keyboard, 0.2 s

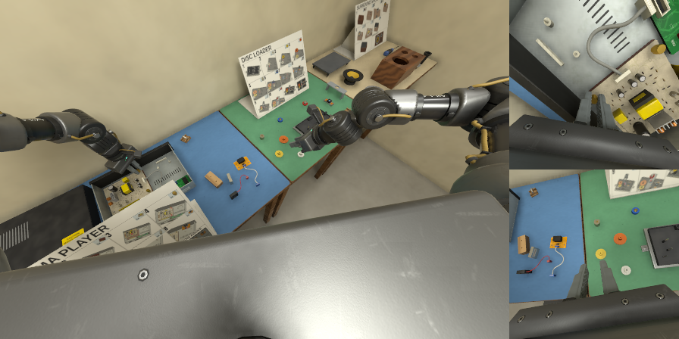R 157 525 406, -40 82 41, 71 0 70, 22. L -520 663 358, 0 100 0, -29 0 -96, 11. Base. Camera 700, 0 88 48, 100 0 0

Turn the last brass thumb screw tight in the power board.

L> e3 x11
